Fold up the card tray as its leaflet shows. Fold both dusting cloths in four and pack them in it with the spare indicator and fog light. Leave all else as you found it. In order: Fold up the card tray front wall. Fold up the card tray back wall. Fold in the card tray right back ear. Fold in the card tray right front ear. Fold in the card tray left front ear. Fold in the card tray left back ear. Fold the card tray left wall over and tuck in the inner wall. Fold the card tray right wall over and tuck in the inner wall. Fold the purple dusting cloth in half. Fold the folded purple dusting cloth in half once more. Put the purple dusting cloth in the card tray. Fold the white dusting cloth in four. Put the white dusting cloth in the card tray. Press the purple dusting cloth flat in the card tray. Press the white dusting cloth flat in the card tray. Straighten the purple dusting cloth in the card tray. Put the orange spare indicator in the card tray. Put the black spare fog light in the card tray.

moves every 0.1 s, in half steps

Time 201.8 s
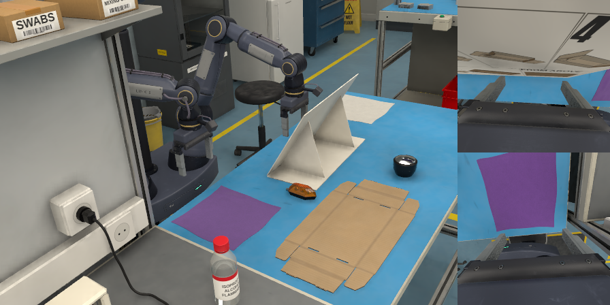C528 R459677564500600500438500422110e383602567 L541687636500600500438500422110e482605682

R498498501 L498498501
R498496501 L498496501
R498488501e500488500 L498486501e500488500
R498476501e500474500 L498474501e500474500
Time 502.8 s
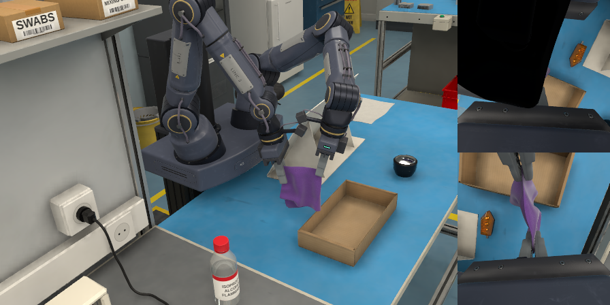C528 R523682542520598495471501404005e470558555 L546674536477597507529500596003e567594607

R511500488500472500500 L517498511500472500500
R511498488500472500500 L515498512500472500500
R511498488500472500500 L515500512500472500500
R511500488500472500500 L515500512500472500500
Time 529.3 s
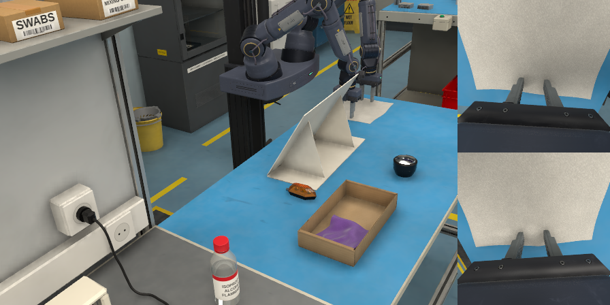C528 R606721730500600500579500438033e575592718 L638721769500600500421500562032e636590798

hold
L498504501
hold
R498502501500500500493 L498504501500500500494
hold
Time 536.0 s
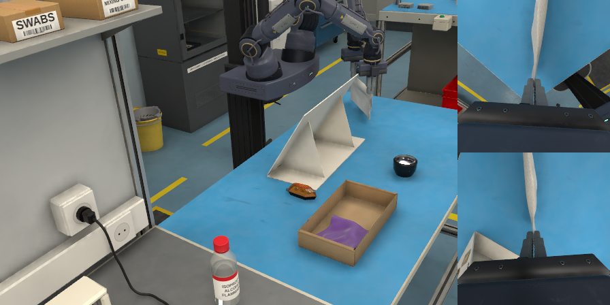C528 R626690715500600500599500512003e562588704 L621690766500600500401500489002e615566809

hold
L498498501500498500500
hold
hold
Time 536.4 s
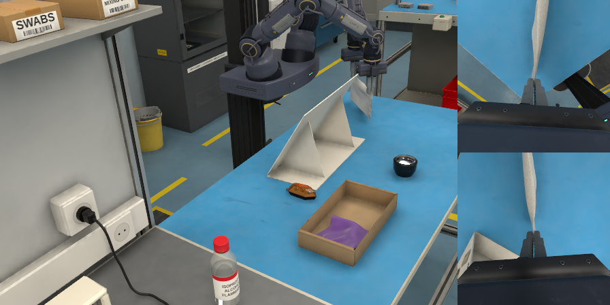C528 R626690715500600500599500512003e562588704 L621690766500600500401500488002e615566809

hold
hold
hold
hold
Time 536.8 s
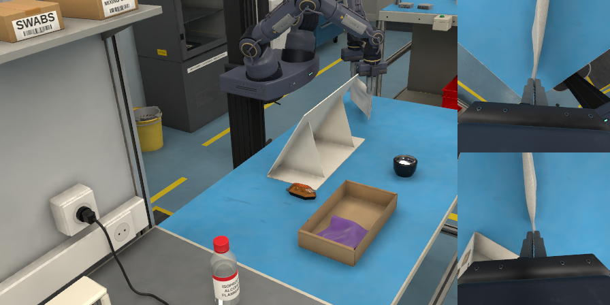C528 R626690715500600500599500512003e562588704 L621690766500600500401500488002e615566809

hold
hold
hold
hold
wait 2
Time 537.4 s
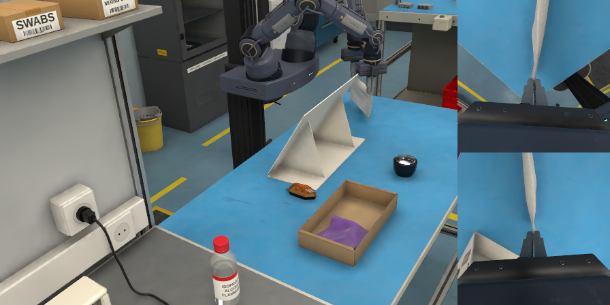C528 R626690715500600500599500512003e562588704 L621690766500600500401500488002e615566809

hold
hold
hold
hold
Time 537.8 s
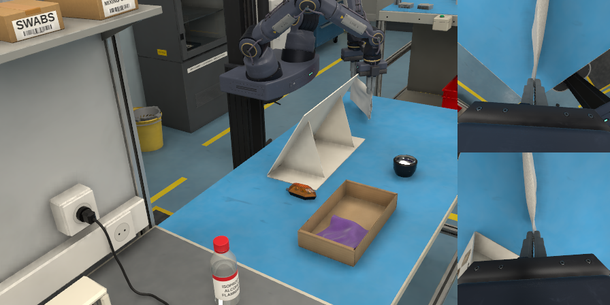C528 R626690715500600500599500512003e562588704 L621690766500600500401500488002e615566809

hold
hold
hold
hold
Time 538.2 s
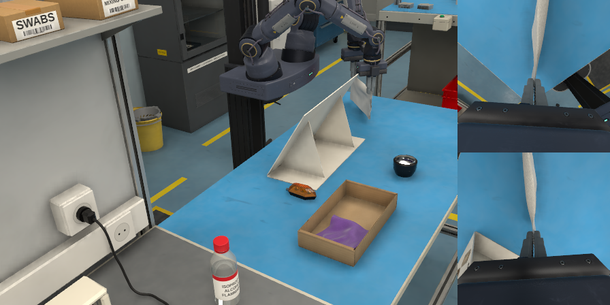C528 R626690715500600500599500512003e562588704 L621690766500600500401500488002e615566809

hold
hold
hold
hold
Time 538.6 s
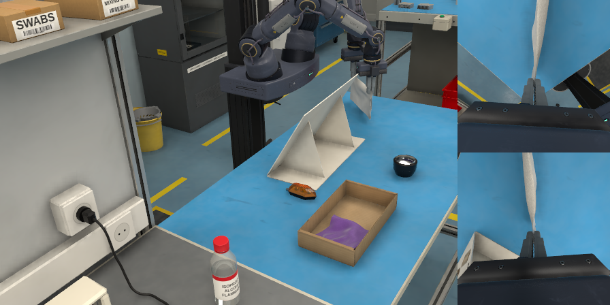C528 R626690715500600500599500512003e562588704 L621690766500600500401500488002e615566809

hold
hold
hold
hold
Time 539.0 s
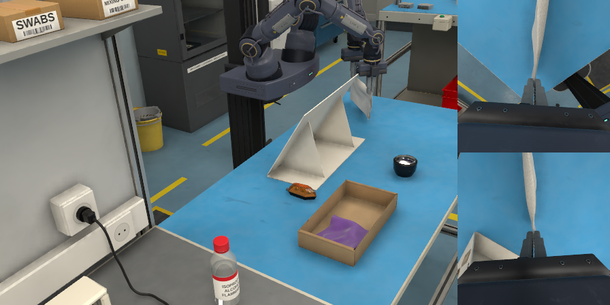C528 R626690715500600500599500512003e562588704 L621690766500600500401500488002e615566809

hold
hold
hold
hold
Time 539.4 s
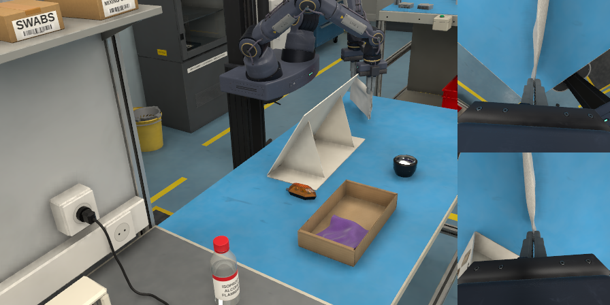C528 R626690715500600500599500512003e562588704 L621690766500600500401500488002e615566809

hold
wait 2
R501500502 L498500501
L501502502
R505502502 L504504501
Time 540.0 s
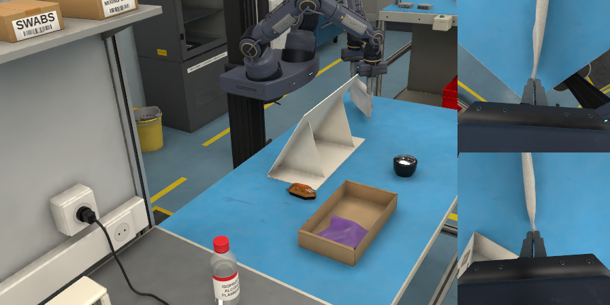C528 R627691716500600500599500512003e562588704 L621691766500600500401500488002e615567809

R510506503 L510506503
R516512503 L514510504
R520514502 L520512504
R522514503 L524514502
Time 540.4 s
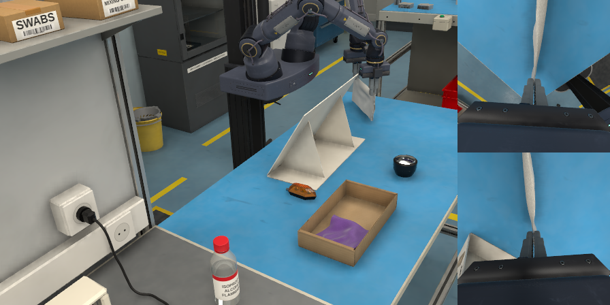C528 R630693716500600500599500512003e565591705 L624693766500600500401500488002e617568808

R525512504 L525514504
R525512506 L525512504
R527510506 L527512504
R527510504 L527512504
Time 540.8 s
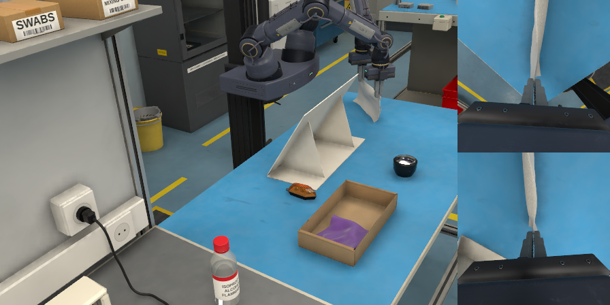C528 R636696717500600500599500512003e570595706 L630696767500600500401500488002e621571807

R525512504 L525512504
R525514504 L525512504
R525516504 L525514504
R524516502 L523516505
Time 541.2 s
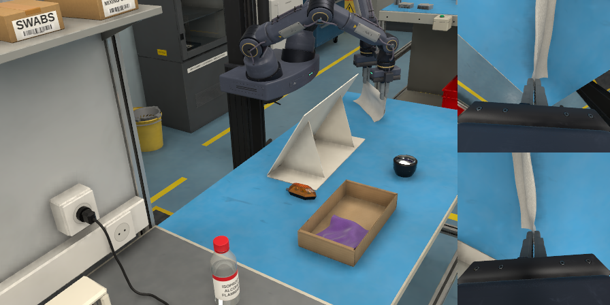C528 R641699717500600500599500512003e575600708 L636699767499600500401499488002e624573807

R522516503 L522516503
R522516503 L522518503
R520518504 L522518503
R520518504 L522518503
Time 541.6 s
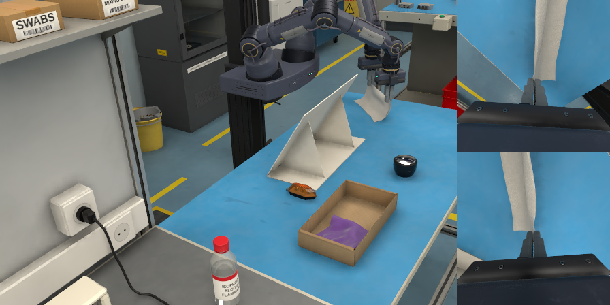C528 R646702718500600500599500512003e579605710 L640702768500600500401500488002e628577806

R520520504 L520518504
R520520504 L518520504
R518522502 L518522504
R518522502 L518522502
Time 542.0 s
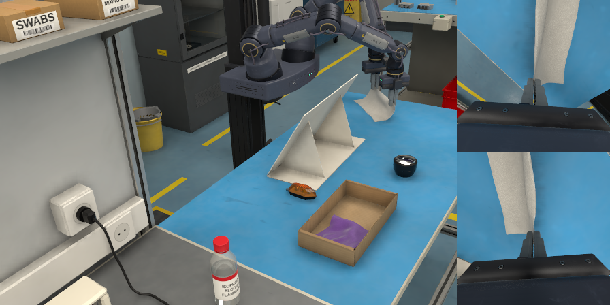C528 R651708719500600500599500512003e582611712 L646708769500600500401500488002e631581805

R516522503 L515522501
R516522503 L516524503
R515524501 L516524503
R513524502 L513524502
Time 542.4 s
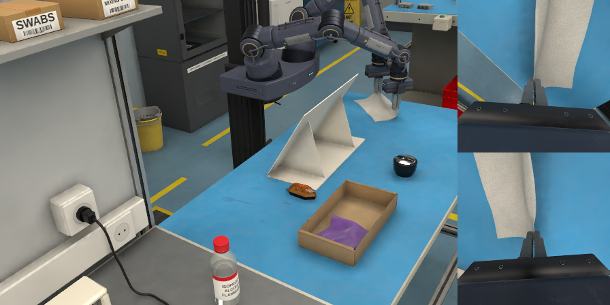C528 R655713719500600500599500512003e585618714 L649713769500600500401500488002e635585804

R511526502 L513526502
R511526502 L511524502
R511522502 L511522502
R511516502 L511518502
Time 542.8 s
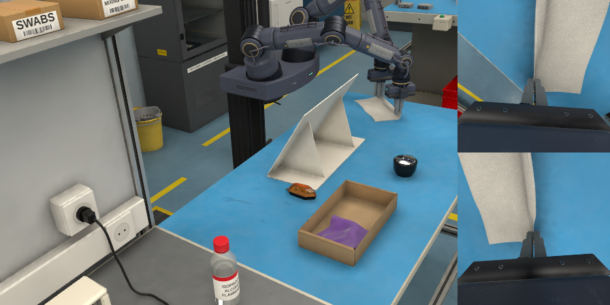C528 R658718719500600500599500512003e588624716 L653718769500600500401500488002e638590802

R509510501 L509512501
R504508501 L504506501
hold
hold
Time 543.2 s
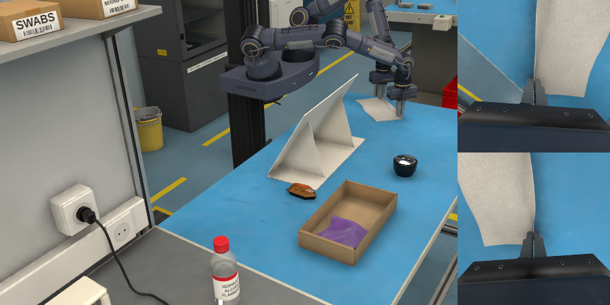C528 R660720720500600500599500512003e589627718 L654720770499600500401499488002e639592802

hold
R498498501500500500522 L498498501500500500522
hold
hold
hold
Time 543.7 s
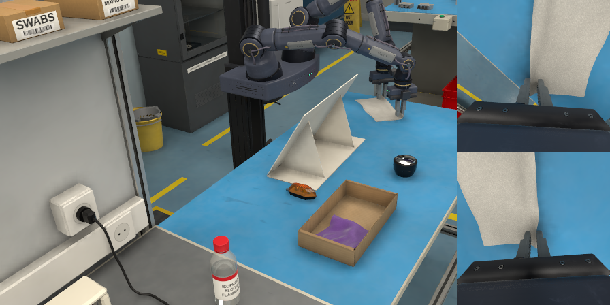C528 R660720720500600500599500512018e589627718 L654720770499600500401499488021e639592802

hold
hold
R503498501499500498512 L504498501500500500512
R513498502 L513498502
